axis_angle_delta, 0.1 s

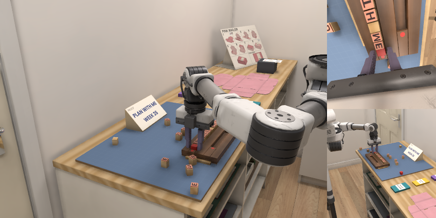R 596 95 48, 1 0 -100, -100 3 -1, 29. Base. Camera 286 883 498, 44 -82 -36, -89 -46 -2

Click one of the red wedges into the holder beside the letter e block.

position: 0.0 0.0 0.0; rotation: -0.73 0.63 0.25 0.1; gripper: 3.2
base: 0.0 0.0 0.0
